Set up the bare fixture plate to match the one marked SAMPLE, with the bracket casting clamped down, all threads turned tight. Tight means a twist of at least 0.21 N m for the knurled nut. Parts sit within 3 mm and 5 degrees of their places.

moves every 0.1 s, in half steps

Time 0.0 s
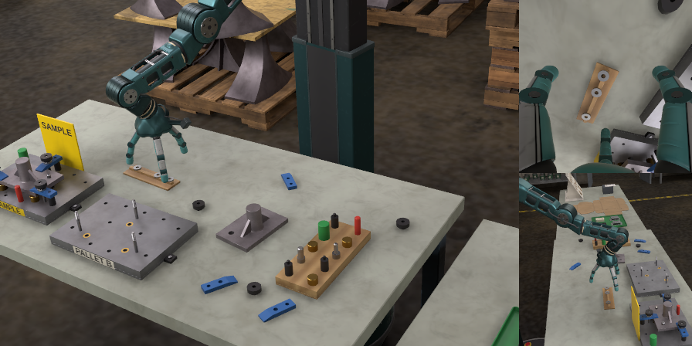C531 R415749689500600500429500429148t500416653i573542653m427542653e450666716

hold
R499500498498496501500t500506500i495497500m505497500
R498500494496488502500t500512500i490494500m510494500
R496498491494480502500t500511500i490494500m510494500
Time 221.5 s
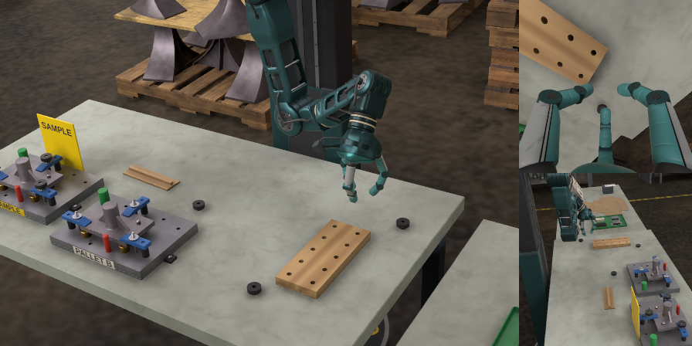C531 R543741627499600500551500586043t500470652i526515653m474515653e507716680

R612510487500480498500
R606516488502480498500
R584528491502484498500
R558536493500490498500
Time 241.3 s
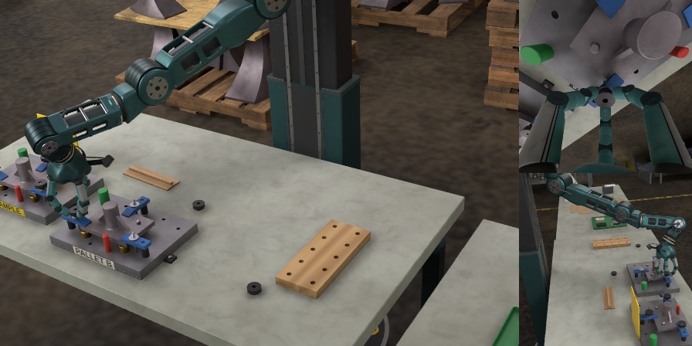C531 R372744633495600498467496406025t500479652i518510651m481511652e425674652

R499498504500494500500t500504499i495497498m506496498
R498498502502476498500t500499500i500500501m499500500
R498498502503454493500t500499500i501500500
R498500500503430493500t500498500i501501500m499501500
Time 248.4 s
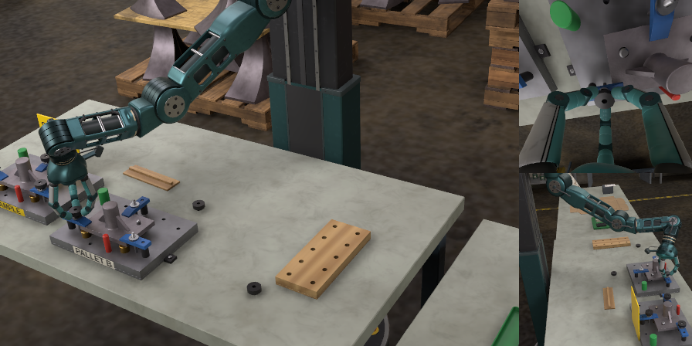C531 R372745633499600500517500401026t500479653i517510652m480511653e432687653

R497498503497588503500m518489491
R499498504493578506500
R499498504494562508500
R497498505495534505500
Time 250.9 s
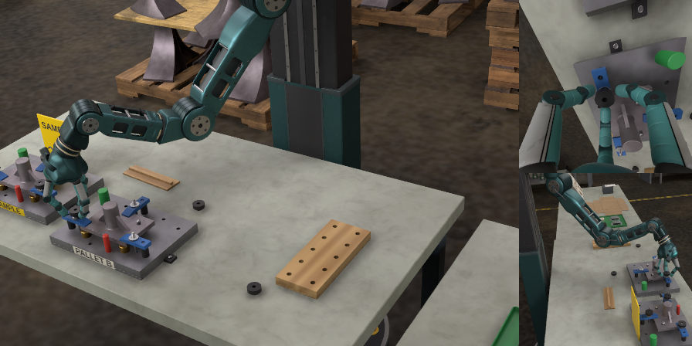C531 R372744633500600501597500524036t500473653i523513652m477513652e444707667

hold
hold
Rt500505500i497498500m503498500
R502500502500506500500t500506500i496498500m504498500
R502500502500524500500t500506500i496498500m504498500
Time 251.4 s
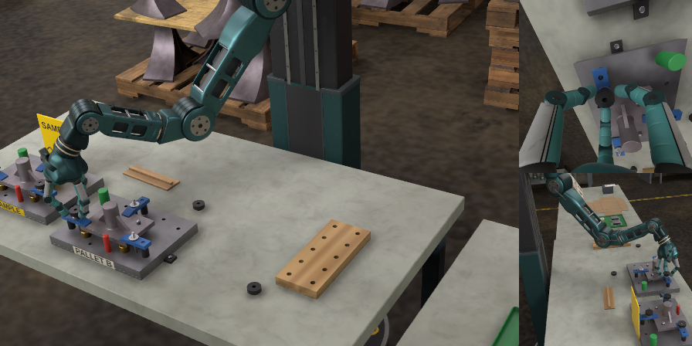C531 R372744633500600500597500523031t500476653i521512652m479512652e444708667

R502502500500548500500t500501499i496498500m504498500
R502502500500580500500i496498500m500500499
R500500500500604500500t500504498i499499499m502499499
R500498500502618500500t500509498i494496497m507496497
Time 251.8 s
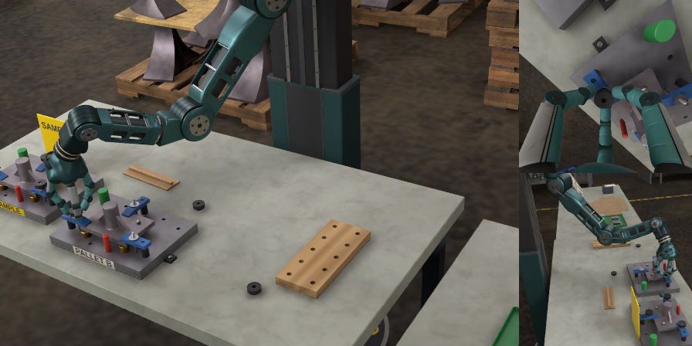C531 R372745634500600500596500473029t500476653i518510653m479512652e443705662

R500498498502622500500t500514495i488493493m514492494
R498498498500622500500t500515494i485491492m518489491
R498498498500618502500
R498498500500610502500
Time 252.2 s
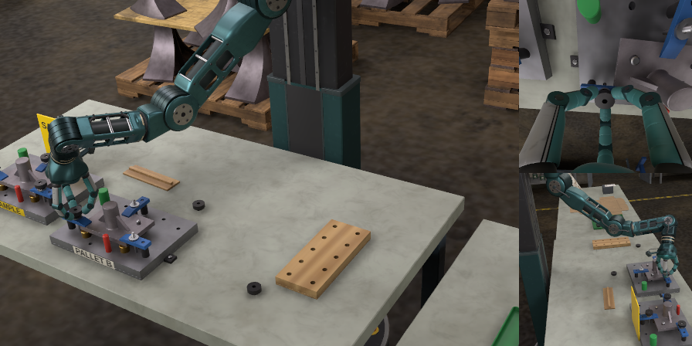C531 R372745633500600500543499410026t500479653i517510651m480512652e434691654

R498498500498600502500
R498498502495590505500
R498498502494580508500
R499498504493560506500
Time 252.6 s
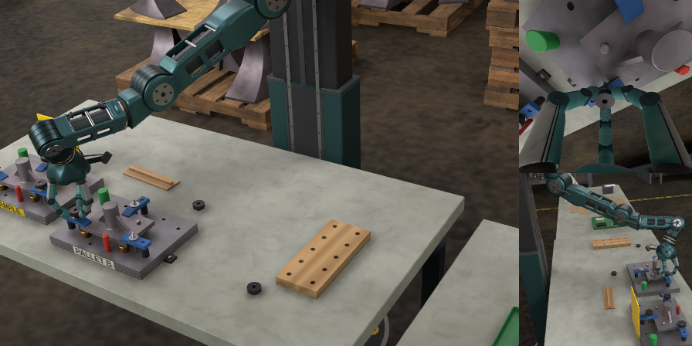C531 R372745633496600499480498402026t500479652i517510651m480512652e426677651

R497498505495532503500
hold
hold
R497498503498498500500t500511496i488494494m515492493
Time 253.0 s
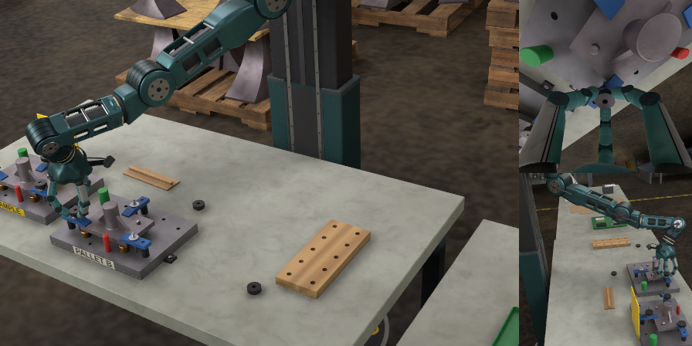C531 R372745633494600498466496406026t500479652i517510651m480512652e425675652

R497498503500492500500t500504499i495498498m506497498
R497498503502474498500t500499500i501500500m499500500
R497498503503454493500t500499500
R496500501503430493500t500498500i501500500m498501500
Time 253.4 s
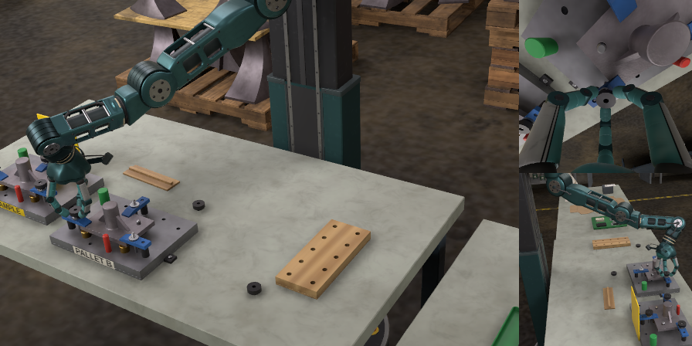C531 R372745633497600499482498402029t500478653i519511652m478513653e426676651

R498500498503412495500t500497500i501500500m498501500
R500502500503400497500t500497500i501500499
R500502500502388500500
R502502500500382500500
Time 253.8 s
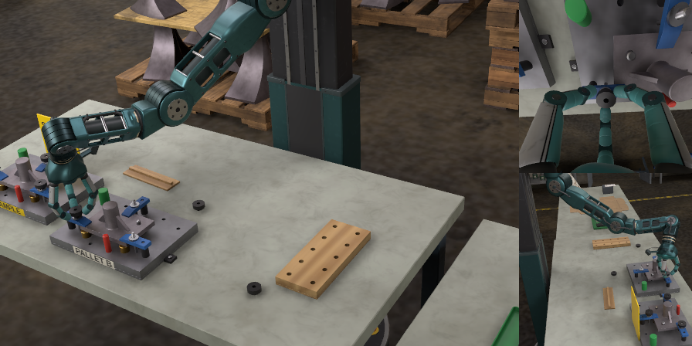C531 R372745633501600500548500412034t500475653i521512652m477514653e435692655

R502500500500378500500t500499500
R500500502500378500500i501501500
R500500502500378500500t500499500i502501501
R498500502498392500500
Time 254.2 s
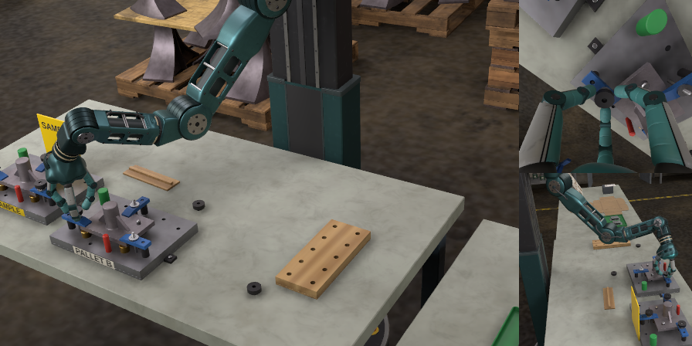C531 R372745633501600501598499480035t500474653i521512652m476514653e443705663

R498500500498412500500
R500500502498442500500m501500499
R500500500500472500500
hold
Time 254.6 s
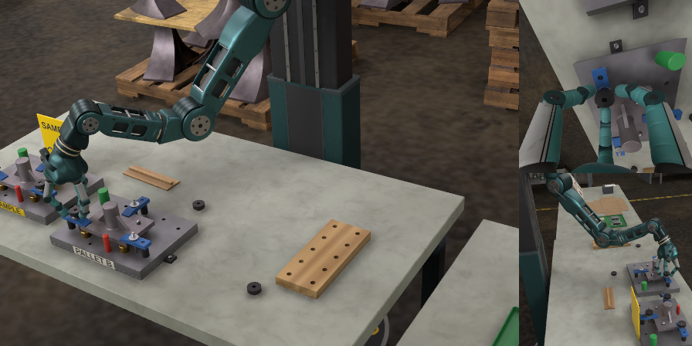C531 R372744633500600500597500525035t500474653i522513652m477513652e444708667

hold
hold
R502500502500502500500t500506500i496497500m504498500
R500500502500508500500
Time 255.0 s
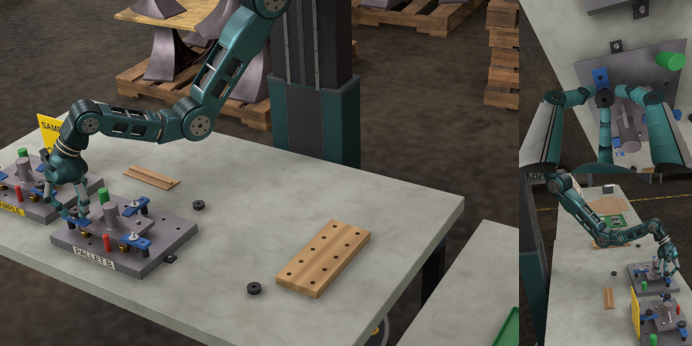C531 R372745633500600500597500524032t500476653i521512653m479512652e444707667

R500500500500524500500t500506500i496497500
R502500500500546500500t500500499i495497500m499500500
R502502500500578500500t500505498i496498498m504497498
R502502500500606500500t500511495i490494494m511494495
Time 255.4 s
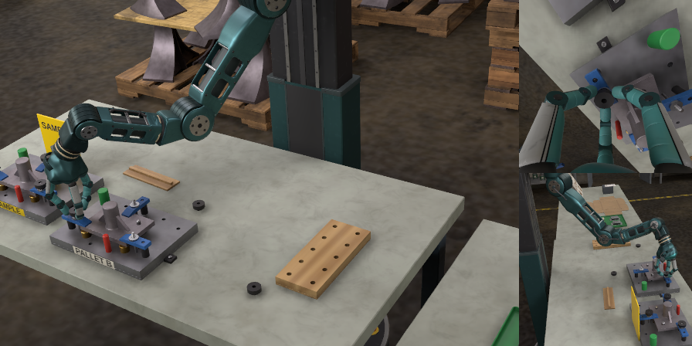C531 R372745634501600500599499483028t500477653i517510653m479512652e444706664

R500500498500620500500t500516494i486492492m517490492
R500498498502622500500t500515493i486492492
R498498498502622500500m517490492
R498498498502620502500t500514494
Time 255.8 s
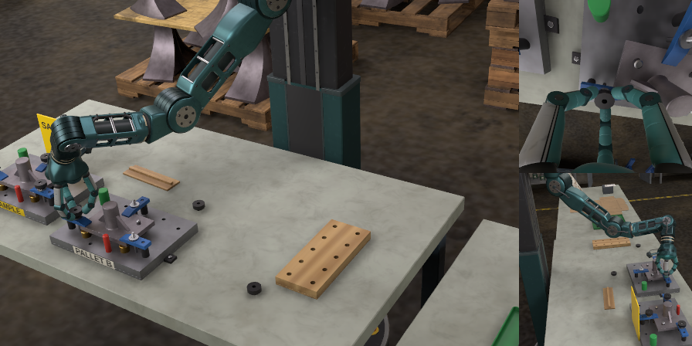C531 R372745633500600499552499414026t500479652i517510652m480512652e437695656

R498498500500610502500m516490492
R496498501498600502500m516490492
R497496503497590503500
R499496504495580505500
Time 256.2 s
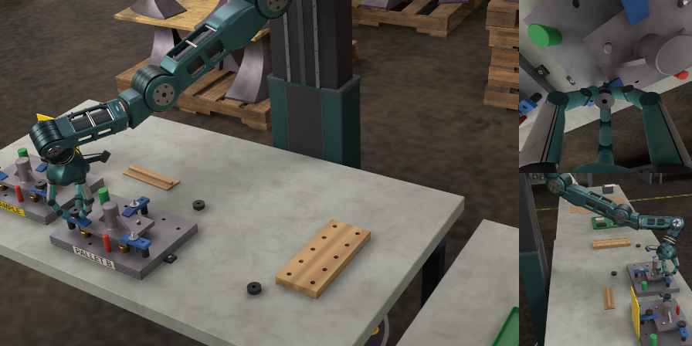C531 R372745633497600499486498401026t500479652i517510652m480512652e427678651

R499496504493560506500
R497496505497532503500
Rm517489491
hold
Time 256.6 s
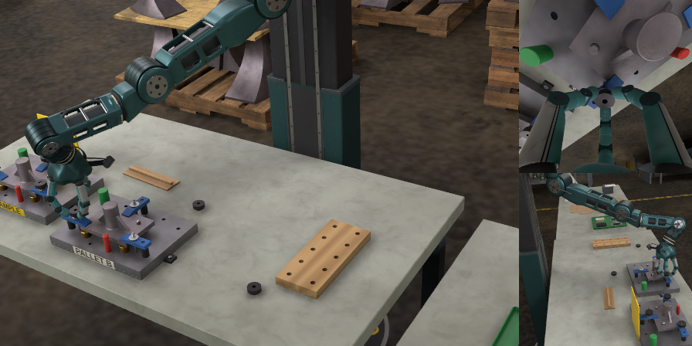C531 R372745633495600498466496406026t500479652i517510652m480512652e424673651

R497498505498500500500
hold
hold
hold
R497498505500498500500t500507497i492496496m510494495
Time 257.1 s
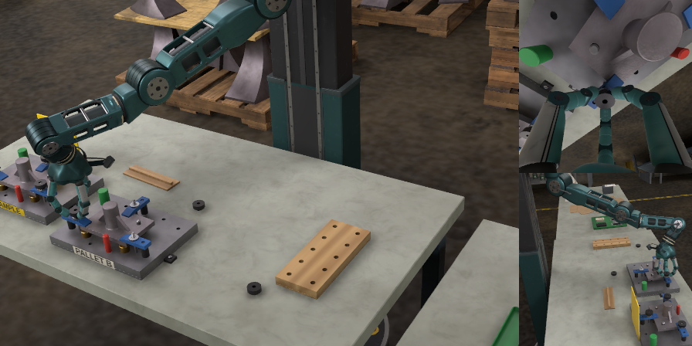C531 R372745633495600498466496406026t500479652i517510652m480512652e425674652

R497496505500492500500t500501500i499500500m501499500
R497498503502476498500t500499500i501500500m499500500
R497498503505454495500t500498500i501501500m499501500
R496498501505430493500t500498499i501500499m498501499
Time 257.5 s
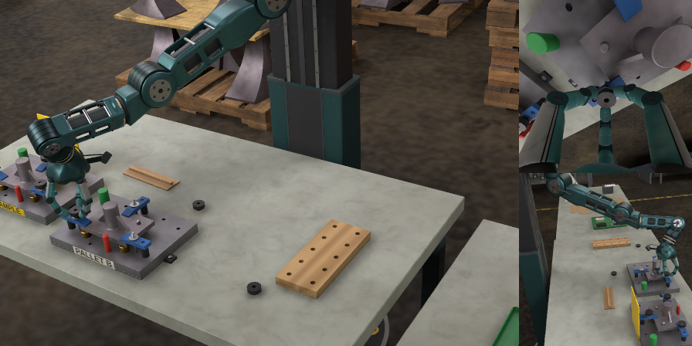C531 R372745634497600499488499401031t500478652i520512653m478513653e426676651

R500500498505414493500t500497500i501500499m498501500
R500502498503400497500
R500502500502388500500m500500501
R502500502500382500500m501500500
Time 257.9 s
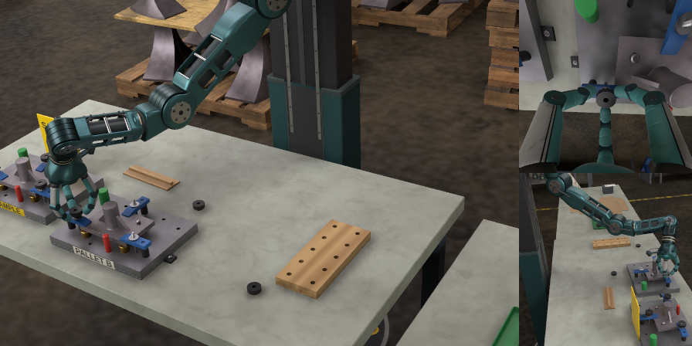C531 R371745633500600500557500418034t500475652i521512652m477513653e435692654

R502500502500380500500t500499500i501500500
R500500502500378500500
R500500502500378500500t500499500i501501501
R500500502498390500500t500499500i501501501
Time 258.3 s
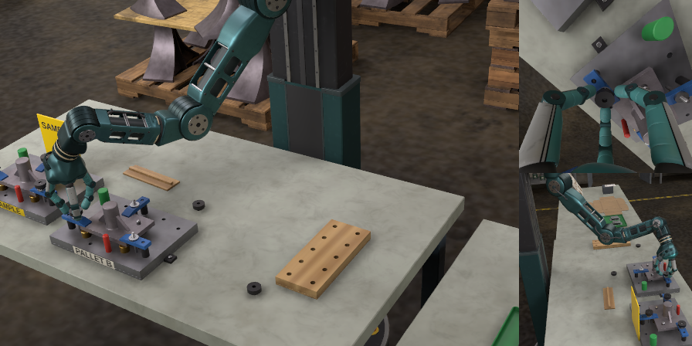C531 R372745633501600501599500490035t500474652i522513652m477513652e443705663

R500500502498412500500
R498500502498442500500
R500500500500472500500
R500500500500492500500
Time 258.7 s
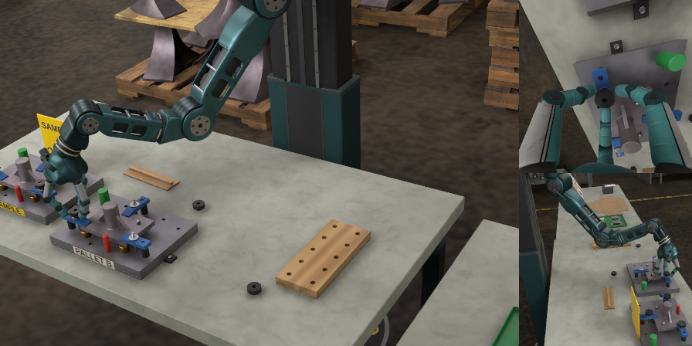C531 R372745633500600500597500525035t500474652i522513653m477513652e444708667

hold
hold
R502500500500502500500t500505500i495497500m504497500
R502500500500508500500
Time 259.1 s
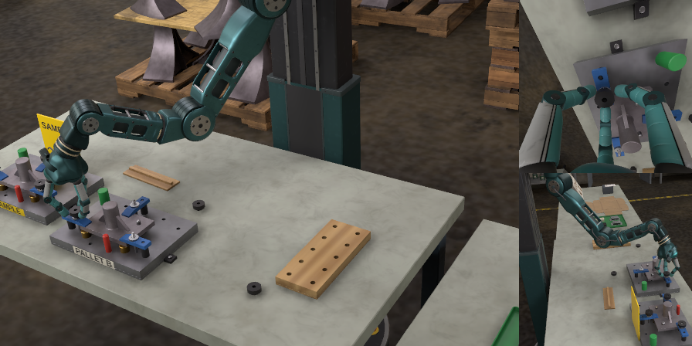C531 R372745633500600500597500524031t500476653i521512653m479512653e444708667

R500500500500524500500t500505500i495497500m504497500
R500502500500546500500t500501499i499499499m501499499
R500502500500578500500t500506497i493496496m508496496
R500502500500606500500t500511495i487493493m514492493
